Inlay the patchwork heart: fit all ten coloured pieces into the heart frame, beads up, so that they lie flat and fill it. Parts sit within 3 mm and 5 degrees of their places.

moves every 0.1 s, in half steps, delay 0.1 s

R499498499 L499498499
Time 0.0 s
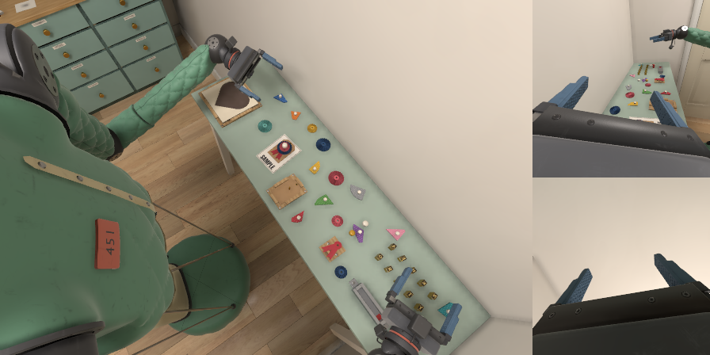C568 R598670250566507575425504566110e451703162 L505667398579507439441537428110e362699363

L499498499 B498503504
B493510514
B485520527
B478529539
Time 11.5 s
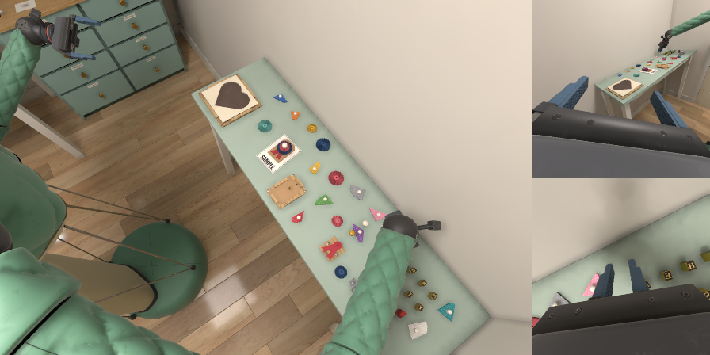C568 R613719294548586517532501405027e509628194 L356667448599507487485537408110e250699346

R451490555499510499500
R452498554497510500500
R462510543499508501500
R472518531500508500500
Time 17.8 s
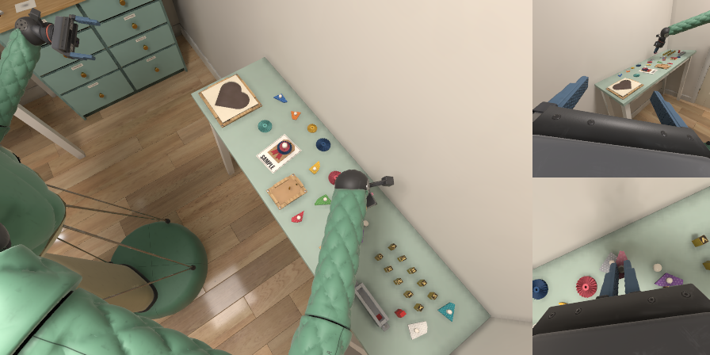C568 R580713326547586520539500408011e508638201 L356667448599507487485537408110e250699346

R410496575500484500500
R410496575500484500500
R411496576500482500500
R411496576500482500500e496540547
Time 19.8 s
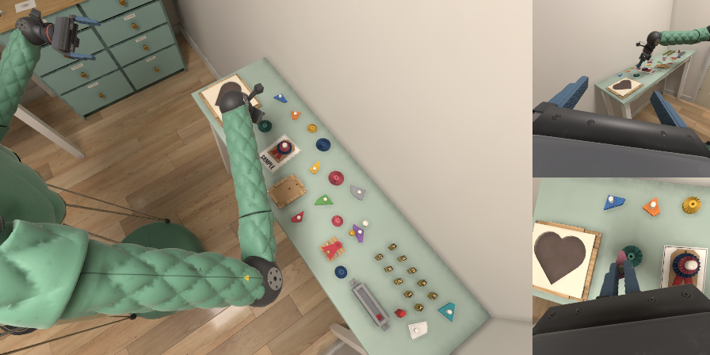C568 R488712405526586544586500449011e493676259 L355667448599507487486537408110e250699345

R414500570501484501500e471520578
R415502569500484500500e468518578
R423510563501484499500e468516573
R431518554503486500500e470514561
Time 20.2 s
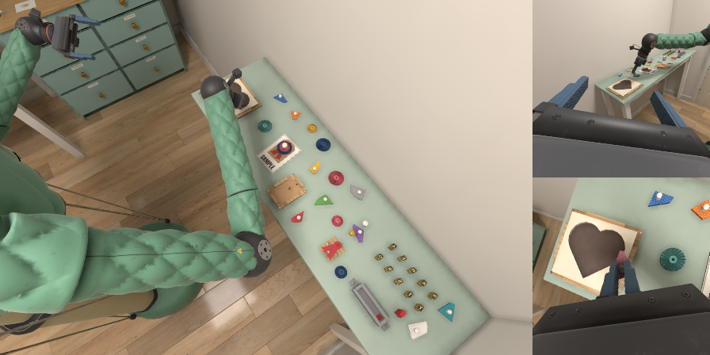C568 R469713421521586546592500460011e487680274 L355667448599507487486537408110e250699345

R449526540501488501500e473512546
R465532528500490500500e479510532
R481532513500492500500
R493528502
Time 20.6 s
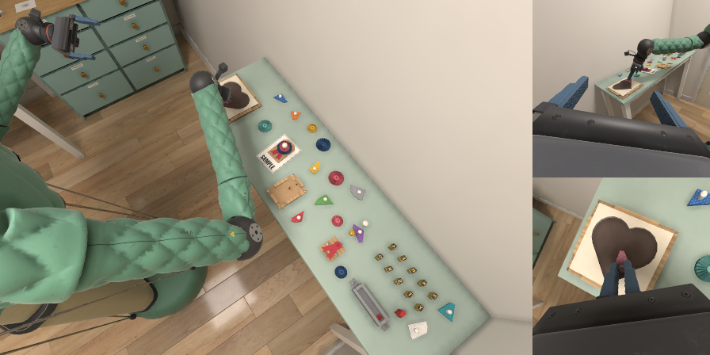C568 R459720429517586548595499467011e482682281 L355667448599507487486537408110e250699345

R499516499
R499506499
R500500497
hold
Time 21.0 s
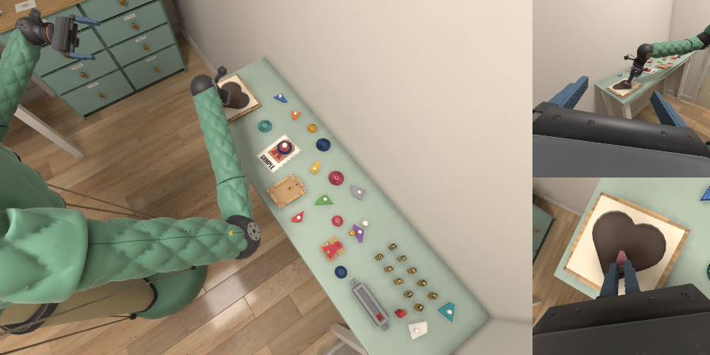C568 R459723429516586549595500468011e482682280 L355667448599507487486537408110e250699345

hold
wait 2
R504498496
R504500496
hold
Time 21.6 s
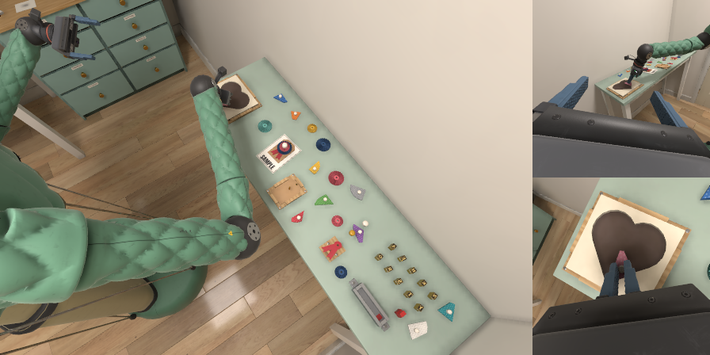C568 R459723429516586548595500468011e482682280 L355667448599507487486537408110e250699345

hold
R500496497
hold
R501500499
R506504500500502500500
R507506501
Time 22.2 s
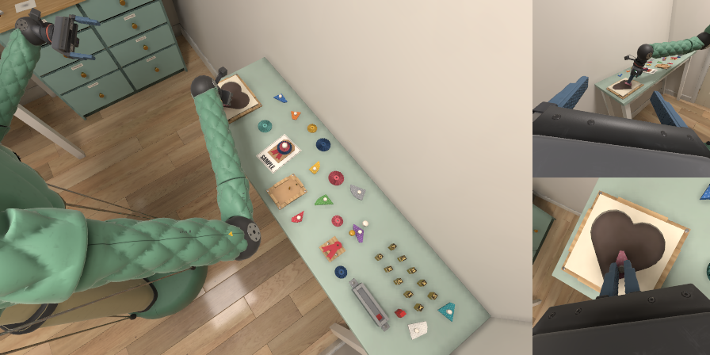C568 R459724429516586548595500468011e482682280 L355667448599507487486537408110e250699345

R507506501501502501500
R504506501
R501508499
R500508497
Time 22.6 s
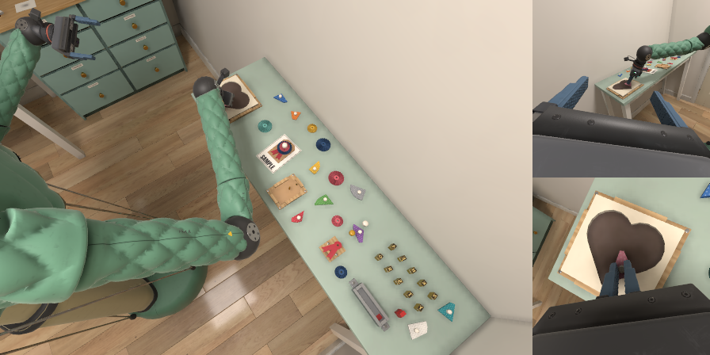C568 R461726430517586549594500467011e481683280 L355667448599507487486537408110e250699345

R500508497
R500504494
R500502494
R500500494
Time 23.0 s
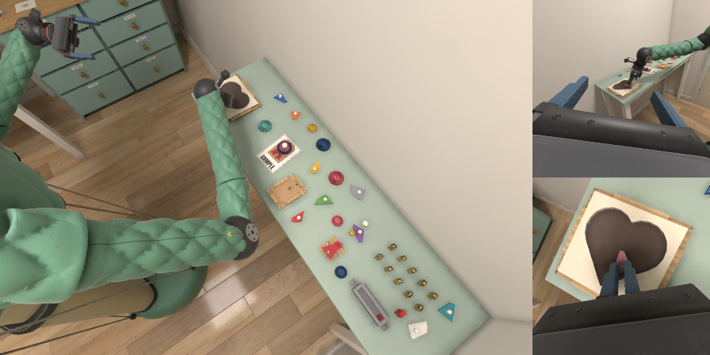C568 R461728429517586549594500467011e480683280 L355667448599507487486537408110e250699345

R501498496500500500510
R501498496500500500508
hold
hold
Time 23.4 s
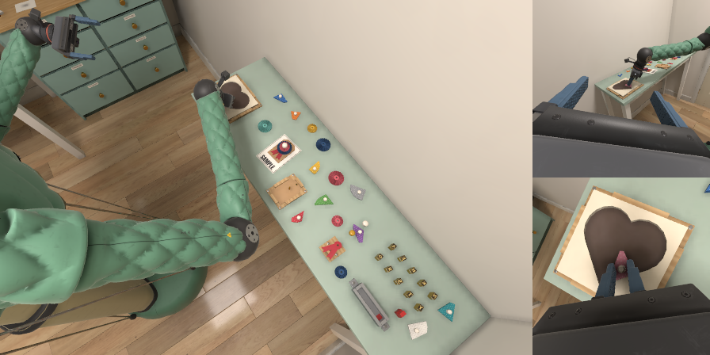C568 R461728429517586549594500467021e480684279 L355667448599507487486537408110e250699345

hold
hold
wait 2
R500476497500502500500
R504456493500506500500
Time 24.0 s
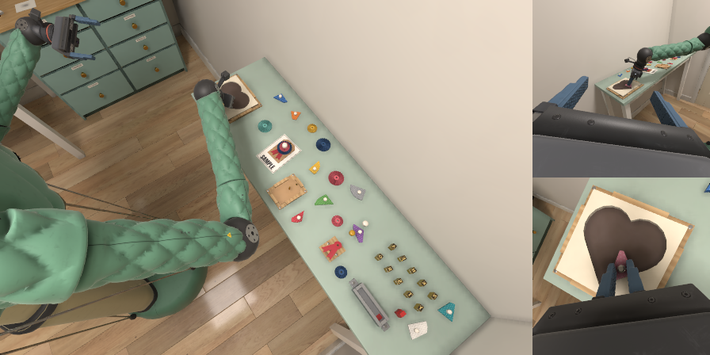C568 R461728429517586549594500467019e480684279 L355667448599507487486537408110e250699345

R521442476500516500500
R540442455500526500500
R560452435500532500500e518494462
R570470423500536500507e520492451
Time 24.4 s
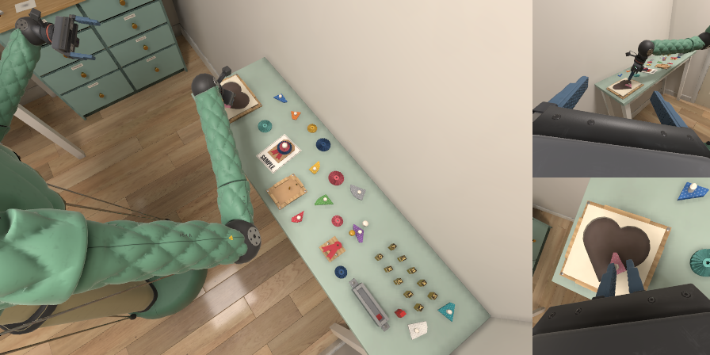C568 R465718424522586546590500457019e482683277 L355667448599507487485537408110e250699345

R579484417500538500500
R576494415499536501500
R577496413497536500500
R577498413499538499500
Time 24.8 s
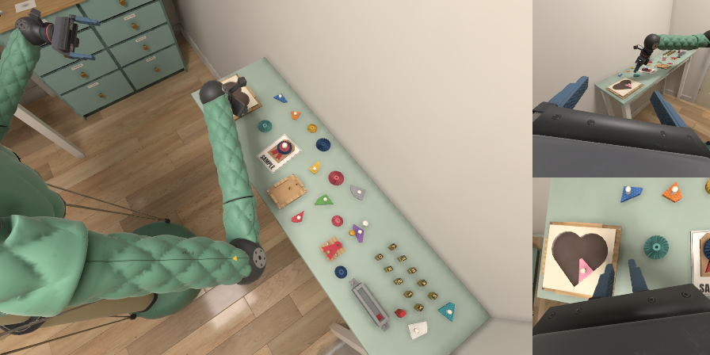C568 R480714408533586539576501435026e485682263 L355667448599507487486537408110e250699345

R580498413500538500500e509492441
R577498413500538500500e511490445
R577498413500538500500e508490448
R575500412499538499500e504492447
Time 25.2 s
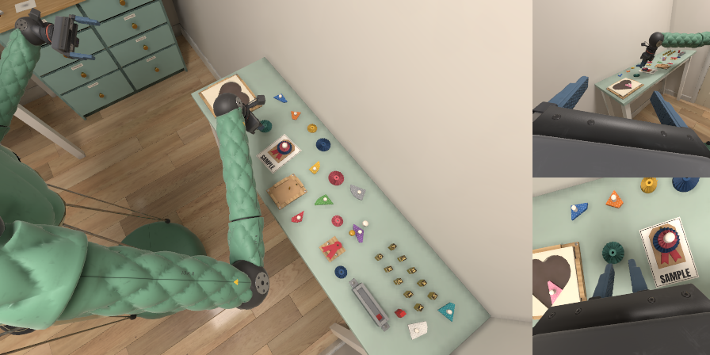C568 R499714388542587527552501415026e487680246 L355667448599507487486537408110e250699345

R577498413499538499500e504490450
R575498412500538500500e504490453
R575498412500538500500e503490454
R574498413500536500500e503488457
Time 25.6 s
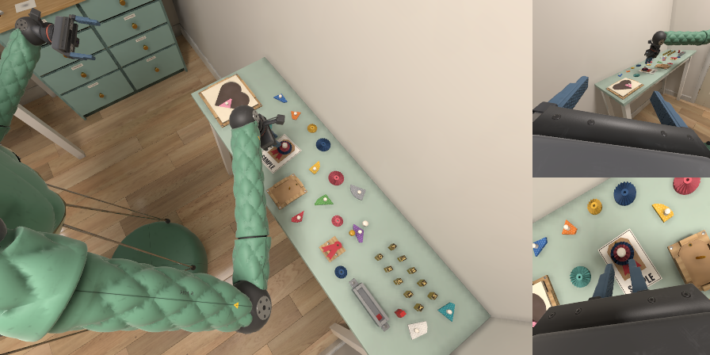C568 R513714372548587516530500405026e488678237 L355667448599507487486537408110e250699345

R573498412499536499500e502488462
R573496412499538499500e502488464
R571498413499538501500e501490466
R574498413500538500500e502488467
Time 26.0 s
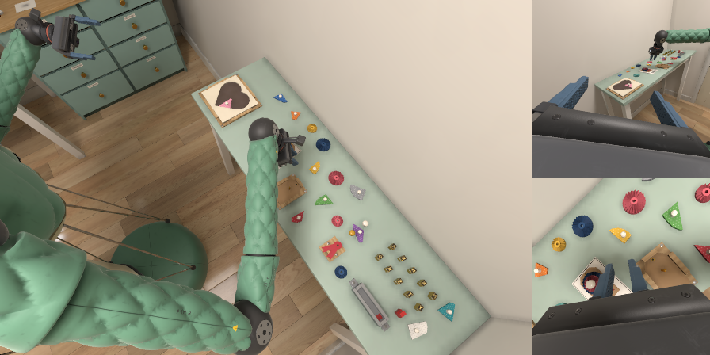C568 R531714351550587500500500400026e489675225 L356667448599507487486537408110e250699345

R571500413500538500500
R570502415500536500500
R566508419499534499500
R554514430499530499500e498496487
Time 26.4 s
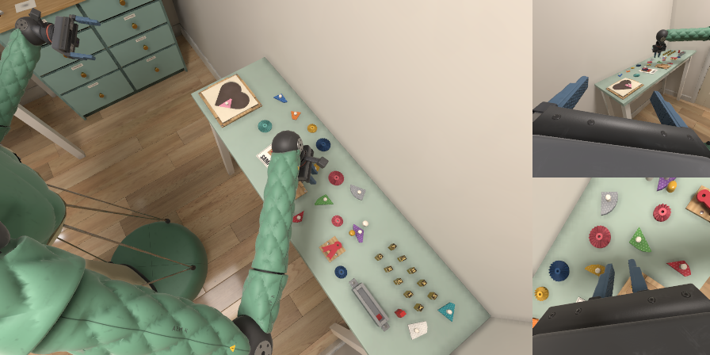C568 R545715335548587489476501403026e488673219 L356667448599507487485537408110e250699346

R541522448500526500500e497500495
R529528461500522500500
R513526479500514500500
R504518490499508499500
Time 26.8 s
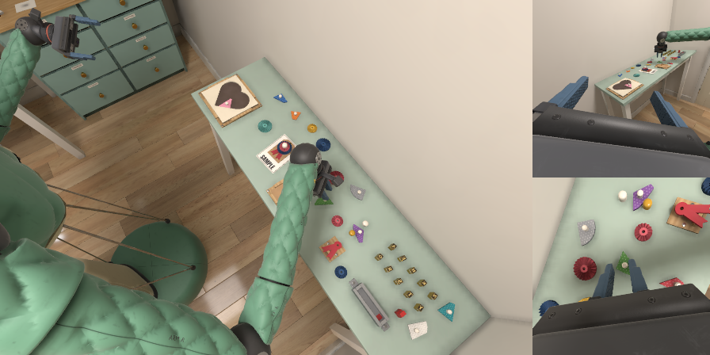C568 R554720323544587480458500409026e487673216 L356667448599507487485537408110e250699345

R499508499
R497500500
hold
hold
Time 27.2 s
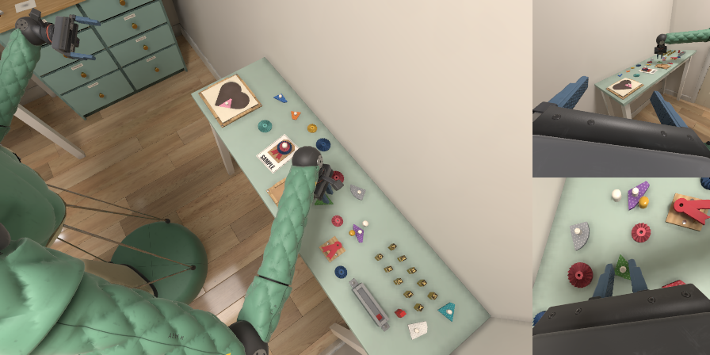C568 R555723322544587477455500411026e486674217 L356667448599507487485537408110e250699345

hold
hold
R497496500
R496496502
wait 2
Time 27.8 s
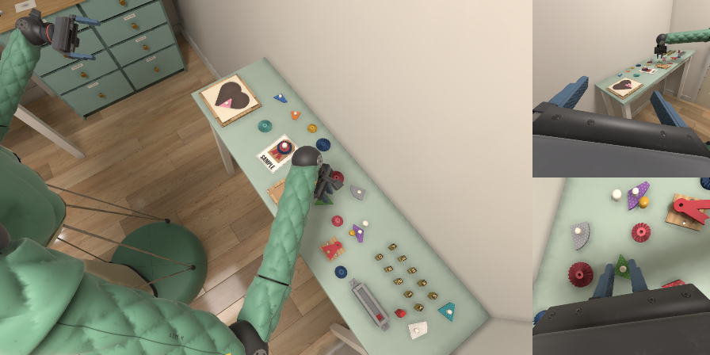C568 R555723323544587477455500411026e486674217 L356667448599507487485537408110e250699345

hold
R497506500
R497516500
R496522502
R497520500
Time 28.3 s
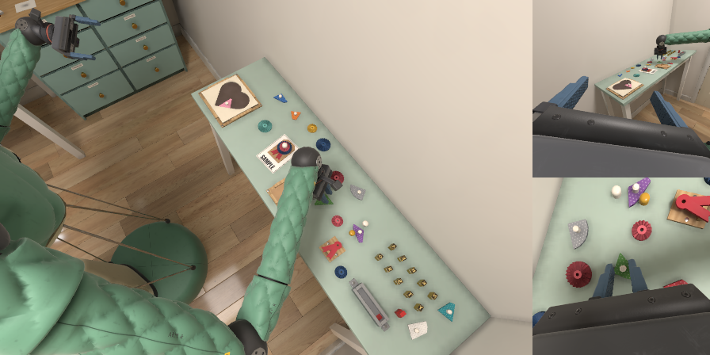C568 R555725323544587477455500411026e485675217 L356667448599507487485537408110e250699345

R497520500
R496520499
R496514499
R499504499
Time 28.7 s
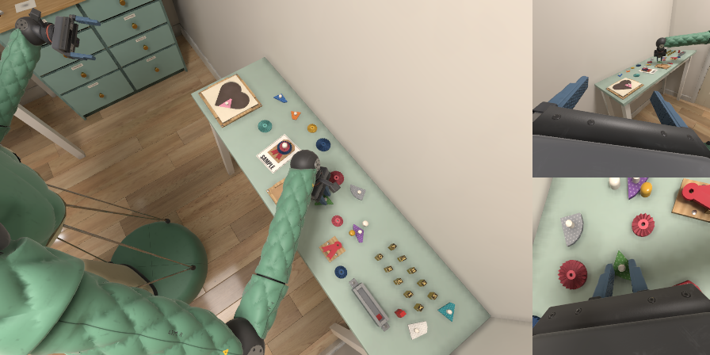C568 R554730323544587477455500411026e484676218 L356667448599507487485537408110e250699345

hold
hold
R499498499500500500480
hold
hold
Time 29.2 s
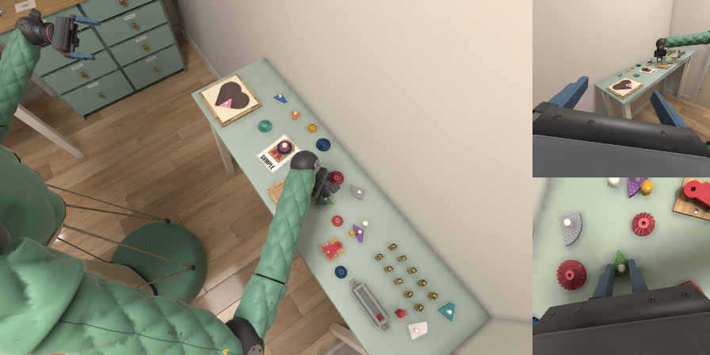C568 R554731323544587477455500411026e484676218 L356667448599507487485537408110e250699345

hold
hold
hold
R497480500
R496464502500496500500
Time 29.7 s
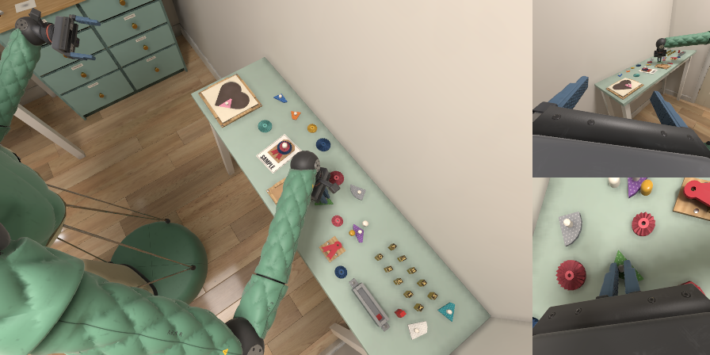C568 R554731323544587477455500411012e484677218 L356667448599507487485537408110e250699345

R493452507500486500500e519480490
R490446515500476500500e526472486
R479446530500468500500
R466452545501464501500
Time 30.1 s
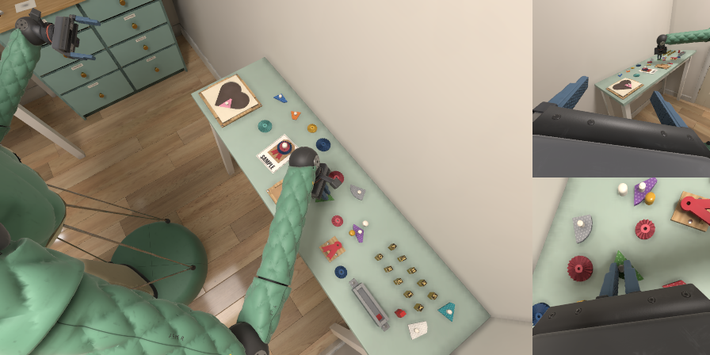C568 R553722325546587482463500407012e487673215 L356667448599507487485537408110e250699345

R457462555500462500500
R454472561500462500500
R453484562500462500500e513496519
R452490564501462501500e513496519
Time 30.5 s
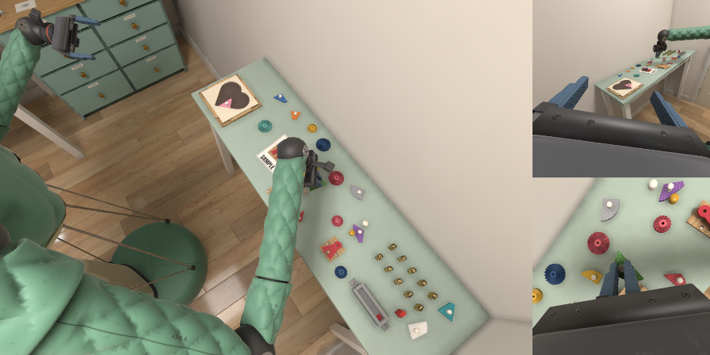C568 R545714337549587496493499400012e491669217 L356667448599507487485537408110e250699346

R450494563501460501500
R450496563500462500500
R449496564501462499500
R447496563501462499500
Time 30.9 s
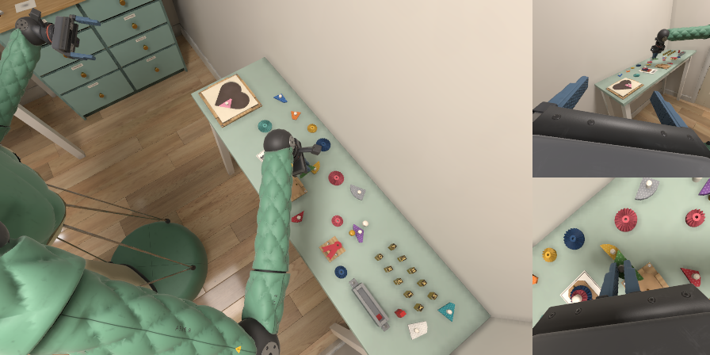C568 R536714349549587508518499402012e492669220 L356667448599507487485537408110e250699345

R449494564501460501500
R450496563501462501500e512500532
R449498561500462500500
R449498561500462500500
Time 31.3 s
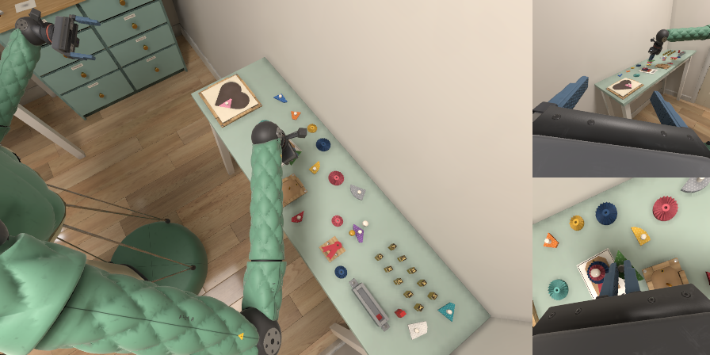C568 R525714363544587522544500410012e494670225 L356667448599507487485537408110e250699345

R447496563500460500500
R447496560501462501500
R448496558501462501500
R447496560500462500500
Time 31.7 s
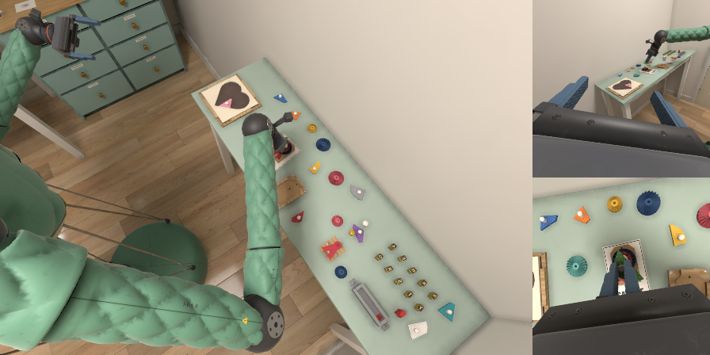C568 R514714376537587533568499426012e495671232 L356667448599507487485537408110e250699345

R449496561500460500500e511498547
R447498560500462500500e511498547
R447496560501462501500
R447496560501462501500
